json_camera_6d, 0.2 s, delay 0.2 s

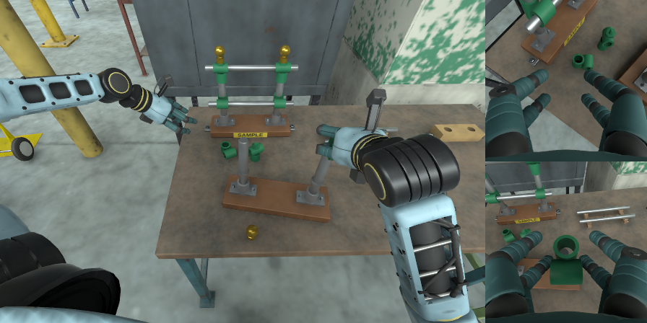R 202 -47 465, 10 -26 96, 99 9 -8, 58, tips 19 -37 131, 19 37 131, -19 25 131, -19 -25 131. L -175 -125 691, 54 20 82, 58 62 -53, 43, tips 18 30 131, 19 -30 132, -19 -30 131, -19 30 131. Base. Camera 609, 0 -66 -75
{"right": {"position": [0.202, -0.047, 0.465], "rotation": [0.063, -0.961, -0.268, 0.993, 0.086, -0.077], "gripper": 0.058, "thumb": [0.019, -0.037, 0.131], "index": [0.019, 0.037, 0.131], "middle": [-0.019, 0.025, 0.131], "ring": [-0.019, -0.025, 0.131]}, "left": {"position": [-0.175, -0.125, 0.691], "rotation": [0.611, -0.760, -0.224, 0.576, 0.620, -0.534], "gripper": 0.043, "thumb": [0.018, 0.030, 0.131], "index": [0.019, -0.030, 0.132], "middle": [-0.019, -0.030, 0.131], "ring": [-0.019, 0.030, 0.131]}, "base": [0.000, 0.000, 0.000]}

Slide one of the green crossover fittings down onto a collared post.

{"right": {"position": [0.198, -0.050, 0.473], "rotation": [0.086, -0.958, -0.275, 0.987, 0.119, -0.105], "gripper": 0.058, "thumb": [0.019, -0.038, 0.131], "index": [0.019, 0.037, 0.131], "middle": [-0.019, 0.009, 0.126], "ring": [-0.019, -0.009, 0.126]}, "left": {"position": [-0.174, -0.125, 0.690], "rotation": [0.612, -0.759, -0.224, 0.575, 0.621, -0.533], "gripper": 0.043, "thumb": [0.018, 0.030, 0.131], "index": [0.019, -0.030, 0.132], "middle": [-0.019, -0.030, 0.131], "ring": [-0.019, 0.029, 0.132]}, "base": [0.000, 0.000, 0.000]}
